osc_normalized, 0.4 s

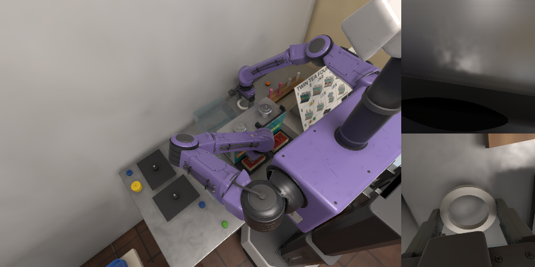R 591 -192 40, 0 0 -100, -100 -1 0, 83. L 304 11 51, 15 0 -99, 1 -100 0, 19. Base. Camera 5 389 1004, 50 -23 -83, -58 -80 -13

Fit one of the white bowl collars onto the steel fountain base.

[-0.154, 0.032, 0.676, 0.003, -0.001, 0.549, -0.64, -0.011, 0.000, 0.059, 0.000, 0.000, 0.000, 0.40, 0.000, 0.000, 0.000]
